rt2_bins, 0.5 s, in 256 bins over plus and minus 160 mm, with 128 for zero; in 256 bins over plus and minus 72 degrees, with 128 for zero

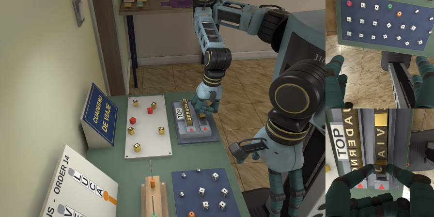R 332 -157 942, 11 -1 -99, -98 13 -12, 15, tips 18 -15 132, 19 16 131, -19 -19 81, -19 12 105. L 360 241 1091, 0 0 -100, 0 -100 0, 112, tips 19 66 131, 19 -66 131, -19 -66 131, -19 66 131. Base. Camera 607 480 1504, -15 -77 -62, -98 21 -3

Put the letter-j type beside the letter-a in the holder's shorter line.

0 128 127 116 127 127 128 254 128 128 128 128 128 128 128 128 128 128 128 128 128 128 128 128 128 128 0 128 128 128 128 128 128 128 128 128 128 128 128 128 128 128
